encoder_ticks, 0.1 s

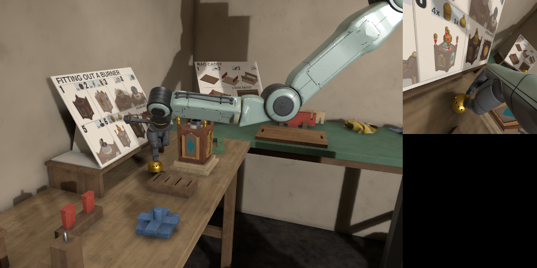R joints -17 37 58 -41 -88 81, 753 65 72, 4 -6 -100, 43 -90 7, 0, tips 19 43 149, 22 71 150, 8 52 83, -13 48 74. Torso joints 663. Base. Camera 307 937 455, 29 -91 -30, -95 -31 2
1854,2474,2705,1585,1045,2964,0,19,43,149,22,71,150,8,52,83,-13,48,74,663,0,0,2048

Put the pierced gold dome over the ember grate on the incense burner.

1849,2448,2826,1592,999,2870,0,21,58,144,24,56,145,8,52,79,-13,49,71,663,0,0,2048
